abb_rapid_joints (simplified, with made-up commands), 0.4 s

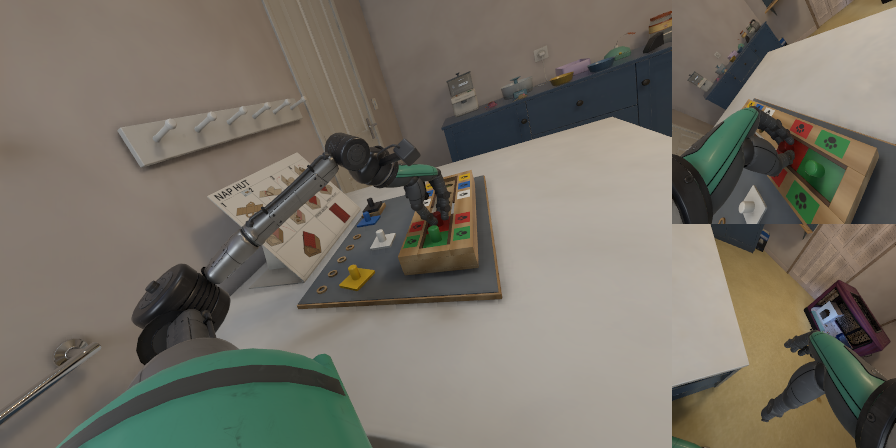R joints 144 27 -63 101 -92 114 -109, 475 -43 259, 0 0 -100, 100 0 0, 96, tips 15 -12 123, 21 106 124, 4 106 125, -13 107 122, -28 104 102. L joints 105 109 -62 111 86 -66 18, 493 530 71, 11 4 -99, -97 -23 -11, 10, tips 16 -36 124, 25 -58 126, 6 -65 127, -10 -43 56, -22 -41 51. Torso joints 62. Base. Head 72 11. Camera 217 89 292, 20 93 -30, 87 -31 -38
T_ROB_R: MoveAbsJ [143.6,27.5,-63.3,100.7,-92.0,114.2,-108.6], v10, fine, tool0;
T_ROB_R: g_MoveTo 96.0;
T_ROB_R: Set_thumb [14.9,-12.0,123.1];
T_ROB_R: Set_index [21.1,105.6,124.2];
T_ROB_R: Set_middle [3.9,106.3,125.3];
T_ROB_R: Set_ring [-12.6,106.7,121.6];
T_ROB_R: Set_little [-28.2,104.4,102.2];
T_ROB_L: MoveAbsJ [104.7,109.4,-61.8,111.2,86.3,-65.7,18.0], v10, fine, tool0;
T_ROB_L: g_MoveTo 10.4;
T_ROB_L: Set_thumb [16.1,-35.9,123.6];
T_ROB_L: Set_index [24.6,-57.6,126.1];
T_ROB_L: Set_middle [5.9,-65.0,127.1];
T_ROB_L: Set_ring [-10.0,-43.3,55.6];
T_ROB_L: Set_little [-21.7,-41.5,50.8];
Set_torso [62.1];
Set_base [0.0,0.0,0.0];
Set_head [72.1,11.4];

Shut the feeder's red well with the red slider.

T_ROB_L: MoveAbsJ [104.8,109.0,-61.1,110.8,86.4,-66.6,17.9], v10, fine, tool0;
T_ROB_L: g_MoveTo 36.0;
T_ROB_L: Set_thumb [15.4,-22.3,124.5];
T_ROB_L: Set_index [24.5,-74.8,125.0];
T_ROB_L: Set_middle [6.1,-75.6,125.4];
T_ROB_L: Set_ring [-10.0,-41.7,59.7];
T_ROB_L: Set_little [-20.8,-38.9,54.9];
Set_base [0.1,0.1,0.0];
